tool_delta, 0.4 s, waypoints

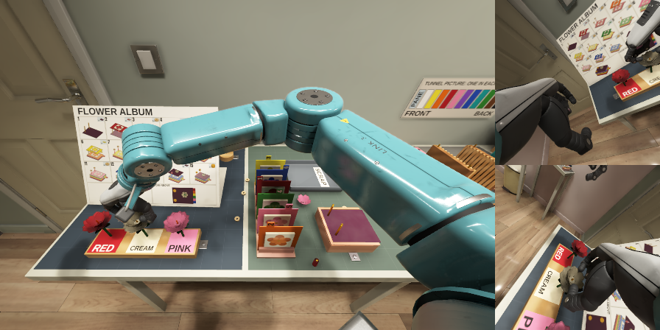R -259 364 236, 3 100 -1, -98 3 21, 18, tips 17 23 106, 17 68 108, 6 44 69. L -466 256 108, 0 100 0, 26 0 -97, 38, tips 15 -11 114, 15 -83 115, 6 -43 74. Base. Head -28 40. Camera 459, 0 64 77, 100 0 0

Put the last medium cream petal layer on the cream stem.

R500500501500500500498t499500499i500498499m500500501 L500500500500500500499t500500500i500500500m500500499 B500500500 E501500
